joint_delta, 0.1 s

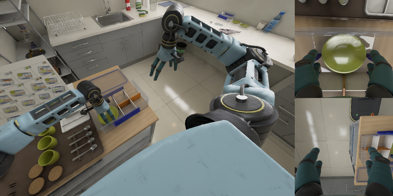R joints 62 75 -45 118 -88 109 130, 399 -332 230, 0 0 -100, 0 100 0, 112, tips 19 -66 131, 19 66 131, -19 66 131, -19 -66 131. L joints 74 19 -91 90 -106 84 74, 450 22 40, 0 0 -100, 100 4 0, 112, tips 19 70 129, 19 -70 129, -19 -70 129, -19 70 129. Torso joints 710. Base. Camera 113 -41 578, 46 -31 -83, -55 -83 0

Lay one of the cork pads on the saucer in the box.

Rr500500500 L544509536531544554510500t500500500i500500500m500500500r500501500 B500500500
